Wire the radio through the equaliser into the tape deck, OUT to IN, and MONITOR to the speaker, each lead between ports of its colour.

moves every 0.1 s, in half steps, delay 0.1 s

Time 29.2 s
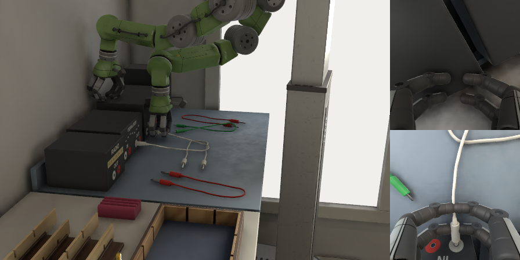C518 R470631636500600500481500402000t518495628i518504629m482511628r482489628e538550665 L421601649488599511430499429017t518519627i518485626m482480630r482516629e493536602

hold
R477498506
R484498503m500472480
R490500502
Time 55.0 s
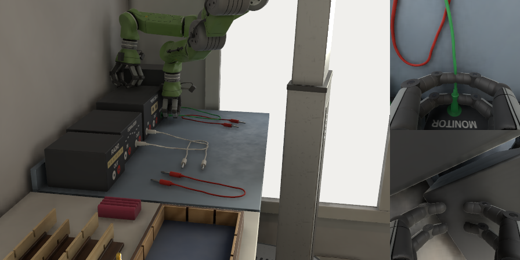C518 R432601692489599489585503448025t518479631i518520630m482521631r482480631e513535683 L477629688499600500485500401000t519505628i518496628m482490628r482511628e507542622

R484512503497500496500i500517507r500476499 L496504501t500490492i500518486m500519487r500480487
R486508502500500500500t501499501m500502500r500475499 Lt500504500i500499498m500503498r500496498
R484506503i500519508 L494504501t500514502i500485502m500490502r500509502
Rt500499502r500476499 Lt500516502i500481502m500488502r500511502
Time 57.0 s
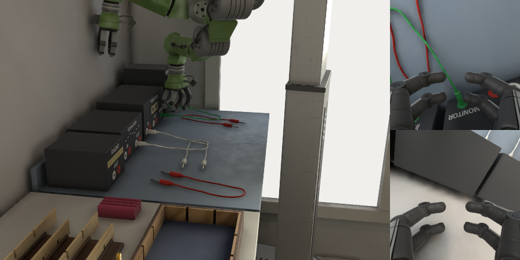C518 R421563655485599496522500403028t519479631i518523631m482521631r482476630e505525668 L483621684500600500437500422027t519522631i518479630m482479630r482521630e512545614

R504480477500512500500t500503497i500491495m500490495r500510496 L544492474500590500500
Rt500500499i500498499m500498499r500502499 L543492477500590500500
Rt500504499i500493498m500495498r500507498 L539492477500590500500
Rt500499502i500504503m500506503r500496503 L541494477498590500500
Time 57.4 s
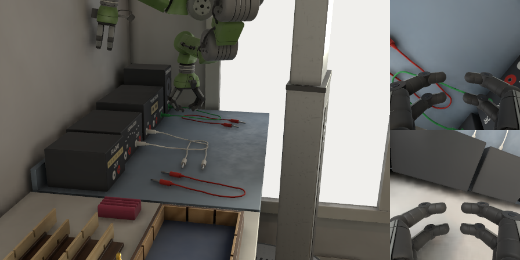C518 R421559651485599498514500401021t519480629i518517628m482516628r482483628e503522664 L492619678500600501403500477027t519522631i518479630m482479630r482521630e517547606

Ri500504502m500505502r500496502 L540494475498590500500
L540494475500590498500
L540492475500588498500
L543492477500590500500
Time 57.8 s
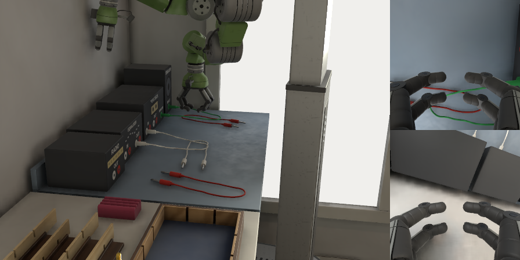C518 R421559651485599498514500401025t519480631i518520631m482521630r482479630e503522664 L500618673500600500409500541027t519522631i518479630m482479630r482521630e521547600

L542494475500590500500
Re498502500 L540494475500590500500e512490474
L540494475498590500500
L541492477500590500500
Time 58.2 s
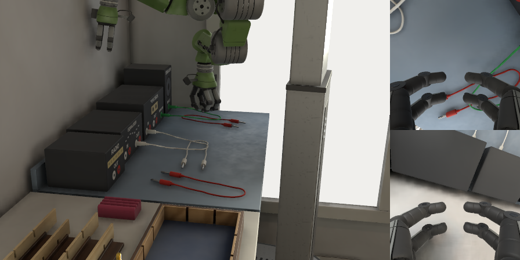C518 R421559651485599498514500401025t519479631i518521631m482521630r482479630e503522664 L508617669500600500446500584027t519522631i518479630m482479630r482521630e524547593

L542494475500588500500
R502498500 L541492477500588500500
L539494477498584500500
L535494480500576498500
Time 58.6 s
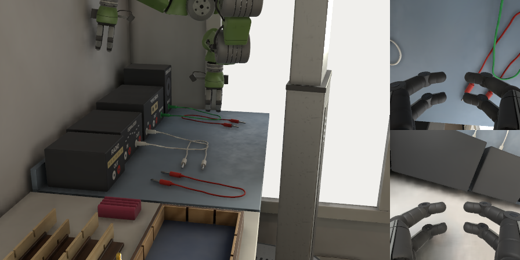C518 R421559651485599498514500401025t519479631i518521631m482521630r482479630e503522664 L517615663499600500516500599027t519522631i518479630m482479630r482521630e526545587

L528496483500558498500
L516498489500536500500
L510498496500518500500
hold
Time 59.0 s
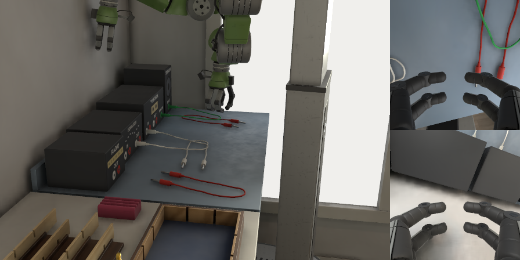C518 R421559651485599498514500401025t519479631i518521631m482521630r482479630e503522664 L522614660500600500551500586027t519522631i518479630m482479630r482521630e526545584

hold
hold
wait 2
R504498501
hold
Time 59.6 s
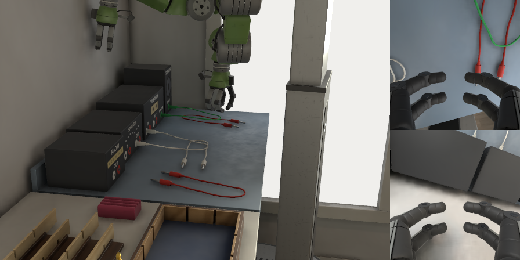C518 R421559651485599498514500401025t519479631i518521631m482521630r482479630e503522664 L522614660500600500552500585027t519522631i518479630m482479630r482521630e526544584

hold
hold
R501510494500504500500
R500524488500506500500
R499548480500512500500
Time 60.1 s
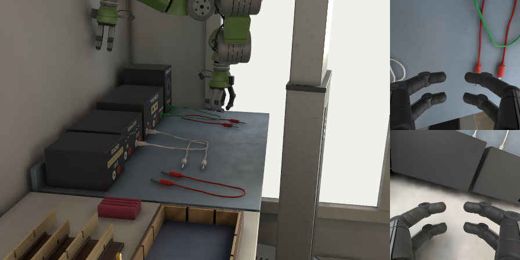C518 R421559651485599498514500401025t519479631i518521631m482521630r482479630e503522664 L522614660500600500552500585027t519522631i518479630m482479630r482521630e526544584

R495572470500518500500e504518487 Le500502500
R494592463500522500500
R493598459500524502500
R493594461500524502500
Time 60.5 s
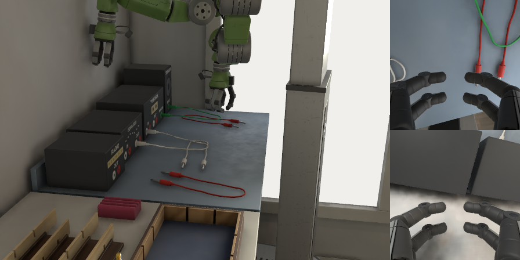C518 R420574645486599500502500400025t519479631i518521631m482521630r482479630e503526661 L522614660500600500552500586027t519522631i518479630m482479630r482521630e526545584

R494582464498520502500
R498558476498516502500
R500536486498510502500
R501514494
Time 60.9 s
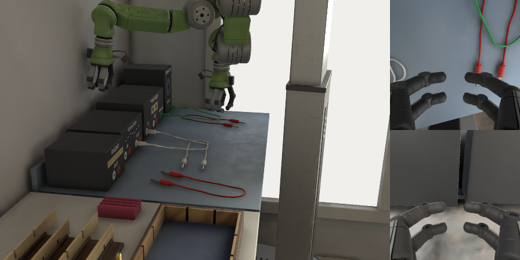C518 R418592638486599502487500401025t519479631i518521631m482521630r482479630e502529658 L522614660500600500552500585027t519522631i518479630m482479630r482521630e526545584

R502504498
hold
hold
B500499500
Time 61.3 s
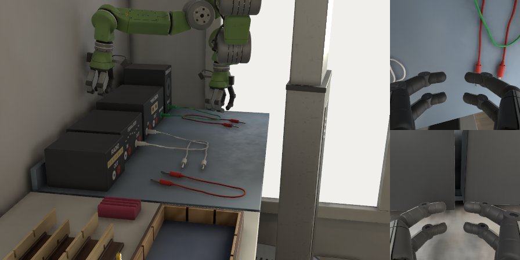C518 R418594637485599502485500401025t519479631i518521631m482521630r482479630e502529657 L522614660500600500552500585027t519522631i518479630m482479630r482521630e526545584

B500491499
B501478497
B502466496
B503463496
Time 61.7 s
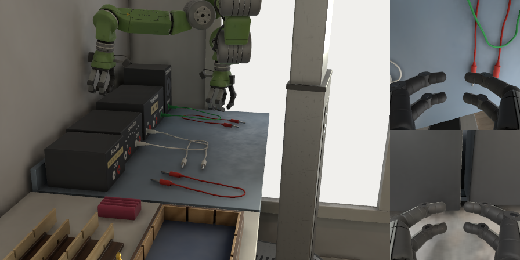C518 R419594642485599503484501401025t519479631i518521631m482521630r482479630e503529661 L524614664500600501552499585027t519522631i518479630m482479630r482521630e527545588

B502470497
hold
hold
hold
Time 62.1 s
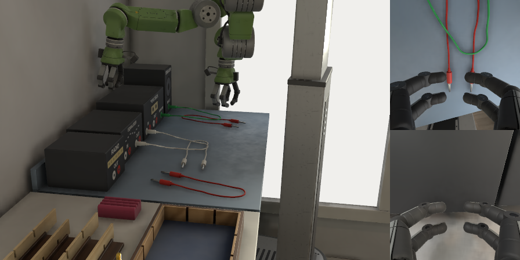C518 R423594658485599501484498401025t519479631i518521631m482521630r482479630e506529674 L528615679500600499553501585027t519522631i518479630m482479630r482521630e530545600

hold
hold
hold
hold
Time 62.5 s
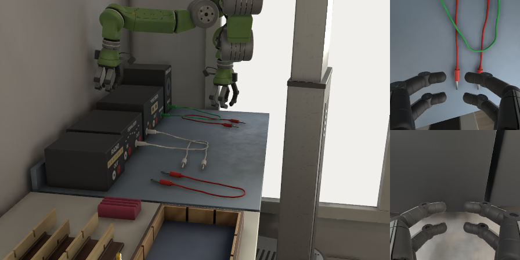C518 R422594651485599503484501401025t519479631i518521631m482521630r482479630e506529672 L526614674500600501553499585027t519522631i518479630m482479630r482521630e530545598

R506498509
hold
hold
hold
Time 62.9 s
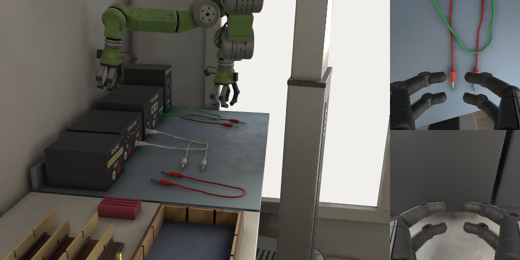C518 R423594654485599502484499401025t519479631i518521631m482521630r482479630e506529673 L527614676500600500553500585027t519522631i518479630m482479630r482521630e530545599

L499510496
L498526500500498500500
L494550501500496500500
L492568499500494500500
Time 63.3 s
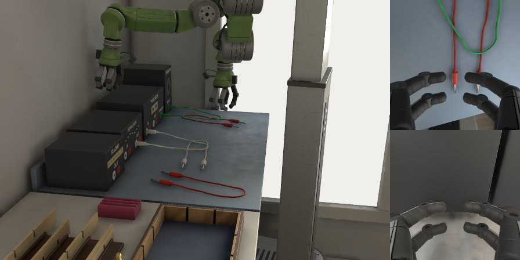C518 R422594653485599502484500401025t519479631i518521631m482521630r482479630e506529673 L526618675500600500552500585027t519522631i518479630m482479630r482521630e530545599

L493570497
L498558498
L500542498
L502530500
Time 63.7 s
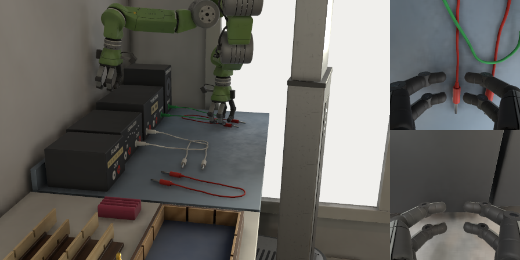C518 R422594654485599502484500401025t519479631i518521631m482521630r482479630e506529673 L525632675500600500550500587027t519522631i518479630m482479630r482521630e530548601

L502516500
hold
Lt500497501i500504501m500504501r500496501
hold
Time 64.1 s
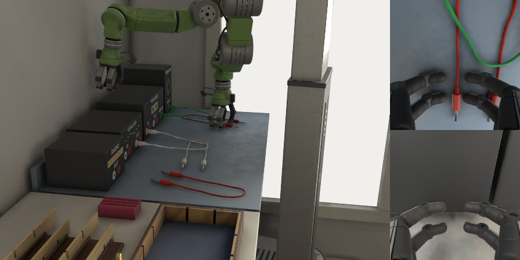C518 R423594653485599502484500401025t519479631i518521631m482521630r482479630e506529673 L525634675500600500550500587026t519521630i518479630m482479630r482521630e530549602

Lt500497501i500504501m500504501r500496501
Lt500497500i500505500m500505500r500495500
Lt500497500i500505500m500505500r500495500
Lt500497500i500505500m500505500r500495500
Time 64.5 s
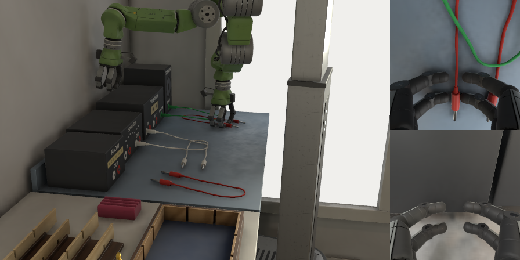C518 R423594654485599502484500401025t519479631i518521631m482521630r482479630e506529673 L525634675500600501550499587018t519518631i518483630m482483630r482516630e530549602

Lt500497500i500504500m500504500r500496500
Lt500497500i500504500m500499500r500501500
Lt500496500i500504500
Lt500496500i500504500
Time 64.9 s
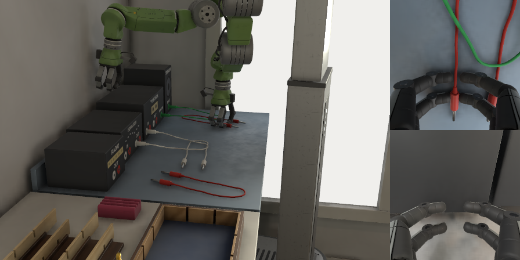C518 R422594654485599502484500401025t519479631i518521631m482521630r482479630e506529673 L525634675500600501550499587008t519513630i518489630m482486630r482514630e530549602

Li500504501m500499501
Lt500497501i500504501
Lt500497501i500504501
Lt500496501i500504501
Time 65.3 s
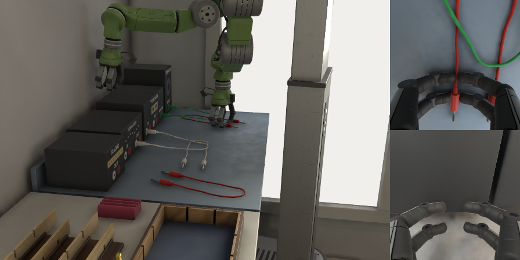C518 R423594654485599502484500401025t519479631i518521631m482521630r482479630e506529673 L525634675500600501550499587001t519510630i518493630m482486630r482515630e530549602

Li500505500
Lt500501499i500501499
Lt500493495i500513492m500512494r500488494
Lt500485488i500523482m500523484r500477485
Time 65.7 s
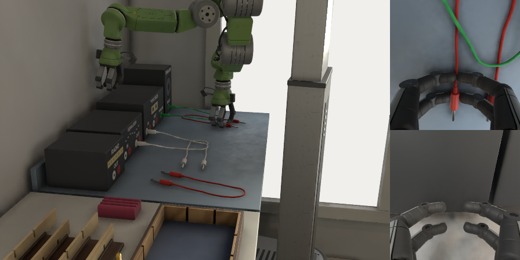C518 R423594654485599502484500401025t519479631i518521631m482521630r482479630e506529673 L525634675500600501550499587000t519509631i518493631m482485631r482515630e530549601

L502504498t500480485i500529475m500529478r500471478
hold
L502490498i500526478m500527480r500473481
L502470498
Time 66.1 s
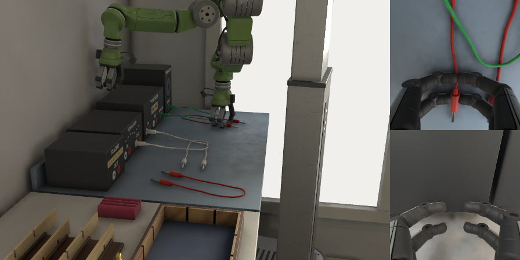C518 R422594654485599502484500401025t519479631i518521631m482521630r482479630e506529673 L525634675500600500550500587000t519507629i518497628m482489628r482512628e530549602

L502452500
L502446500
L502458500
hold
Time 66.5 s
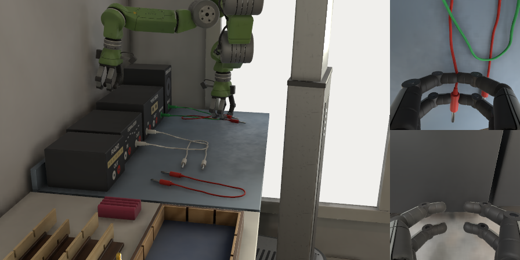C518 R422594654485599502484500401025t519479631i518521631m482521630r482479630e506529673 L525625675500600501550499587000t519507629i518497628m482489628r482512628e530547599

L502496502
hold
Lt499482486
hold
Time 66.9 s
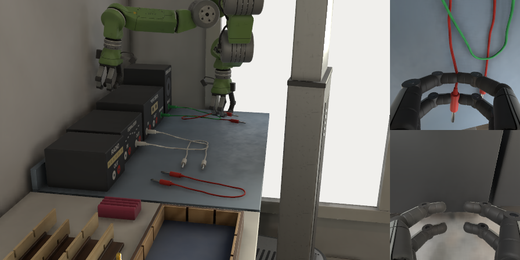C518 R422594654485599502484500401025t519479631i518521631m482521630r482479630e506529673 L525624675500600500550500587000t519507629i518497628m482489628r482512628e530547599

hold
L502500502
hold
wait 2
R496510501 L497500496502490500500
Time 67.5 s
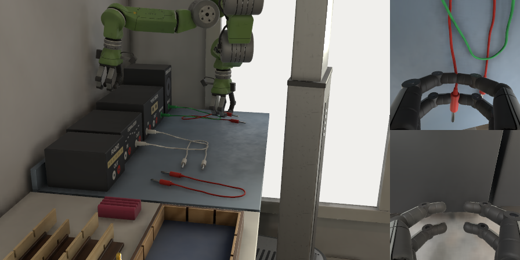C518 R422594654485599502484500401025t519479631i518521631m482521630r482479630e506529673 L525624675500600500550500587000t518506629i518497628m482489628r482512628e530547600

R492522499502502500500 L493498493502476500500
R494532499 L483498485504456499500
R498536498500500500500 L476496478504438499500
R502534500 L471496473506424497500
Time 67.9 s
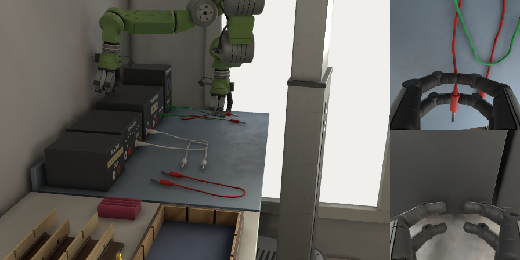C518 R421598654486599503483501401025t519479631i518521631m482521630r482479630e504528672 L523623674501600502534498594000t518506629i518497628m482489628r482512628e530547597

R502526500 L471494473506416499500
R504524501 L468494471506414501500
L466496471506416501500
Ri500501503 L465498472507416503500
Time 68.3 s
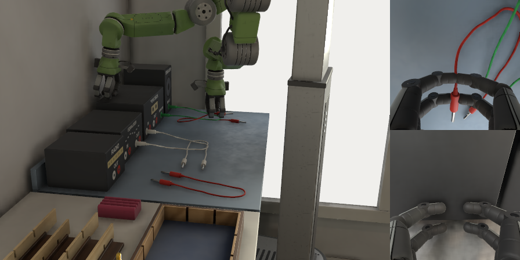C518 R421601653485599503483500401025t519479629i518520628m482521630r482479630e503527672 L517622668499600506476494597000t518506629i518497628m482489628r482512628e531548589

Rt499499503 L465498472507414503500
Ri500502504 L466498471507414505500
Rt499500504 L466498471505414505500
L466500471503414506500
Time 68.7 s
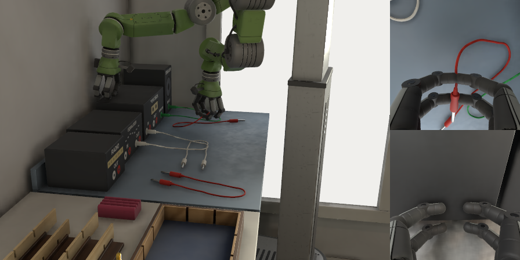C518 R421601653486599503483500401025t518479628i518520628m482521630r482479630e502526672 L510622663494599509430489570000t518506629i518497628m482489628r482512628e534548583

Ri500503505 L467500473503414506500
Rt500499504 L465502474501414508500
Rt500499505i500504505 L465504474501414508500
Ri500504505 L465506476499414508500
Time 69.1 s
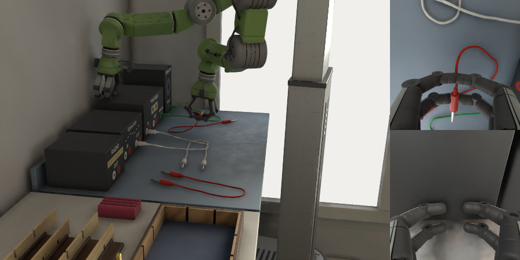C518 R421601653486599503483500401024t518479629i518520629m482521630r482479630e502526672 L502622656484599504402483507000t518506629i518497628m482489628r482512628e535548581

Ri500505505 L467508473499414508500
Rt500498505i500505505 L465510474497416509500
L465510476497416507500
Ri500505505 L465514476495414507500
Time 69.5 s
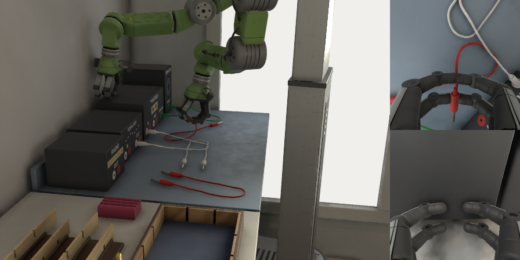C518 R421601653486599503483500401024t518480630i518520630m482521630r482479630e502526672 L495623650479597492417478449000t518506629i518497628m482489628r482512628e534550584

L465518476495414507500
Ri500506505 L464520478495420505500
L464522480492428503500
Rt500497505 L465520488494448503500
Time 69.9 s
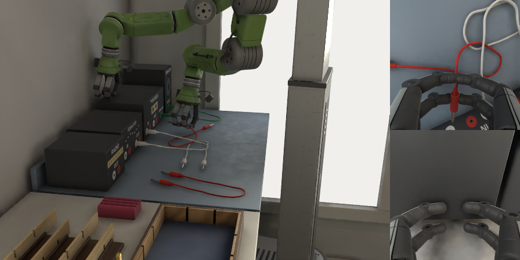C518 R421601653486599503483500401024t518480630i518520630m482521630r482479630e502526672 L488627644485596477463473411000t518506629i518497628m482489628r482512628e532551592

Ri500507506 L473516495496470503500
Rt500496505 L484510499498488500500
L494504499500496500500
hold
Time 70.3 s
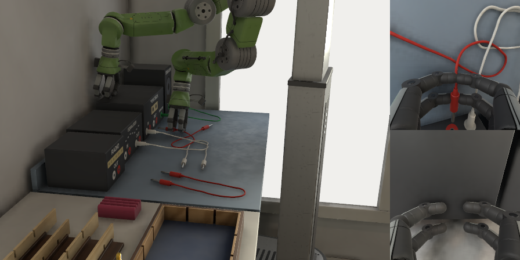C518 R421601653486599503484500401024t518480630i518520630m482521630r482479630e502526672 L483630643490595471488470405000t518506629i518497628m482489628r482512628e529552598

Ri500508506
hold
hold
Rt500495505i500509506 L496500501
L494500501r500473481
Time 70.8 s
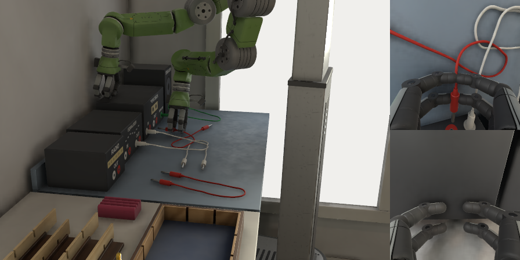C518 R421601653486599502484500401024t518480631i518520630m482521630r482479630e502526672 L483630642490595471488470405000t518506629i518497628m482489628r482512628e529552598

hold
Ri500510506
hold
hold
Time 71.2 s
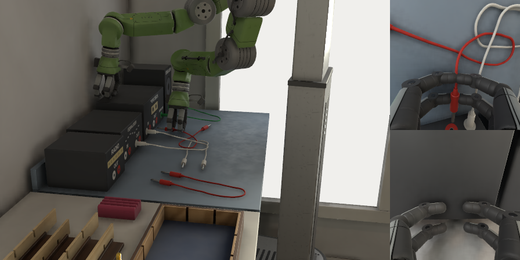C518 R421601653486599502484500401024t518480631i518520630m482521630r482479630e502526672 L482630643490595471488470405000t518506629i518497628m482489628r482511628e528552598

Ri500511506
Rt500494505
L496502501
Ri500512506 L484502503500500498500
L472500505
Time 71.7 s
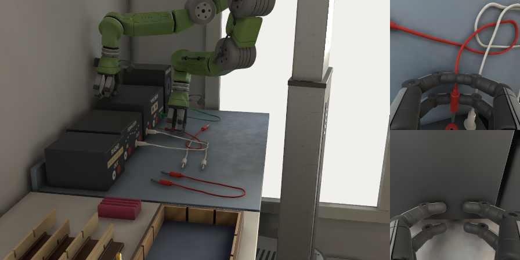C518 R421601653486599502484500401024t518480630i518520630m482521630r482479630e502526672 L482630643490595471488470405000t518506629i518497628m482489628r482511628e528552598

L468500506500500498500
Ri500513505 L470502505
Rt500494504 L472500505
Ri500513506 L474500505
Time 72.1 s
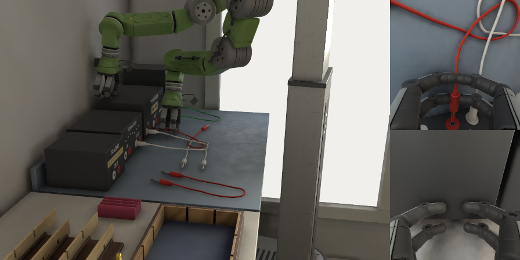C518 R421601653486599502484500401024t518480630i518520630m482521630r482479630e502526672 L476630644492595471488470405000t518506629i518497628m482489628r482511628e526552602

Ri500513506 L470500505
L465500506
Rt500493505i500514507 L459498507
L459498507
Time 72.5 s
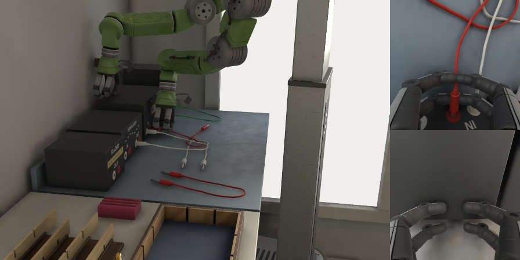C518 R421601653485599502484500401025t518480630i518520630m482521630r482479630e502526672 L471630645492595470488470405000t518506629i518497628m482489628r482511628e523551605

L459498507
L462496505
hold
L467498506
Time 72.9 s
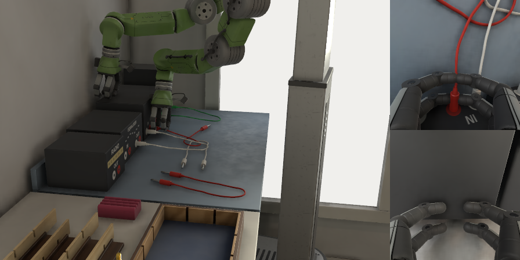C518 R421601653485599502483500401026t518479631i518521631m482521630r482479630e502526672 L468630645492595470488469406000t518507629i518497628m482488628r482511627e520551607

Ri500513506 L474498505
Rt500494503 L484500503
R504526499 L494502499
L500502498
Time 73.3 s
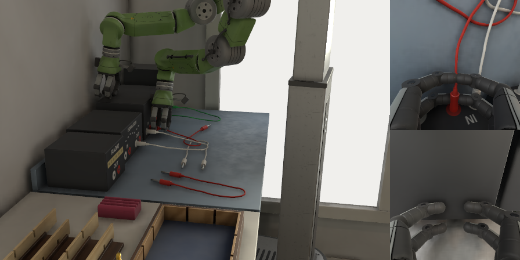C518 R421601654485599502483500401028t518478631i518522631m482521630r482479630e502526672 L468630645491595470488469406000t518507629i518497628m482488628r482511627e521551607

L500502498
Rt500500501i500500501m500497499r500503499 L500502498
Rt500504499i500495499m500494498r500506498
Rt500506498i500490497m500491496r500510496
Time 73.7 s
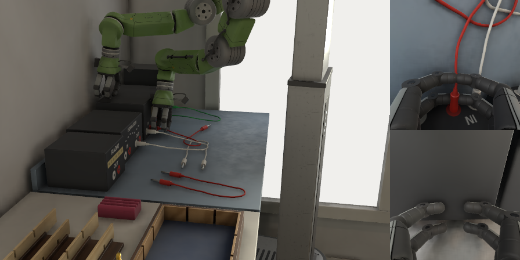C518 R421601653486599502483500401028t518477630i518521630m482521630r482479630e502527672 L468630645491595471488470405000t518506629i518497628m482488628r482511628e521551606

Lt501483487i500526478m500527481r500474482
R504514501t500503501i500496500m500498499r500502499 L498502498t501490492i500516487m500519488r500482489
R504508499500500500500t500499502i500505502m500506502r500493502 L496502499t500505500i500497498m500503498r500498499
R504506497t500496504i500509504m500510504r500489504 Lt500513502i500484502m500492502r500509503
